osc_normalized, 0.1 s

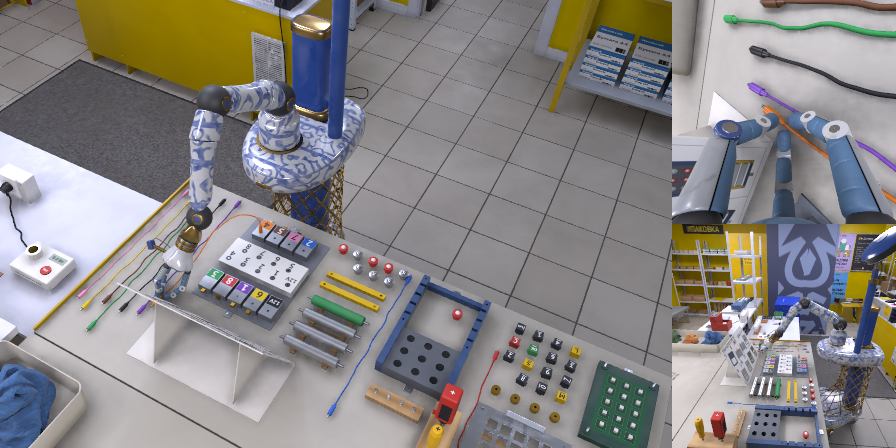R 720 0 858, 65 -15 -75, -73 15 -66, 14, tips 0 -15 146, 13 7 146, -13 7 146. Base. Camera 1536 928 2382, -62 -29 -72, -46 88 4

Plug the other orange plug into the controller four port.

[0.000, 0.000, -0.003, 0.000, 0.000, 0.000, 0.91, 0.000, 0.013, 0.000, -0.013, -0.008, -0.001, 0.014, -0.009, -0.001, 0.000, 0.000, 0.000]
